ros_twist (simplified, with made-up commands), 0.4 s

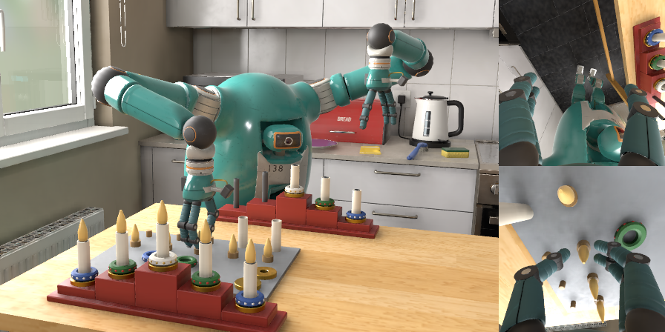R 404 -470 43, -1 1 -100, 40 -92 -1, 35, tips 0 -26 145, 12 26 147, -12 26 147. L 350 155 251, 1 0 -100, 19 -98 0, 126, tips 0 75 145, 12 -74 147, -12 -74 147. Base. Camera 1485 -1167 467, -78 60 -20, 61 79 1

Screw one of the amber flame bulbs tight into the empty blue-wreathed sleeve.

right_twist: {linear: {x: 0.000, y: -0.001, z: -0.005}, angular: {x: 0.00, y: 0.00, z: 0.00}}
right_gripper: {position: 0.021}
right_thumb: {thumb_x: 0.000, thumb_y: 0.015, thumb_z: 0.000}
right_index: {index_x: 0.000, index_y: -0.014, index_z: 0.000}
right_middle: {middle_x: 0.000, middle_y: -0.014, middle_z: 0.000}
left_twist: {linear: {x: 0.000, y: 0.000, z: 0.000}, angular: {x: 0.00, y: 0.00, z: 0.00}}
left_gripper: {position: 0.126}
left_thumb: {thumb_x: 0.000, thumb_y: 0.000, thumb_z: 0.000}
left_index: {index_x: 0.000, index_y: 0.000, index_z: 0.000}
left_middle: {middle_x: 0.000, middle_y: 0.000, middle_z: 0.000}
cmd_vel: {linear: {x: 0.000, y: 0.000}, angular: {z: 0.000}}
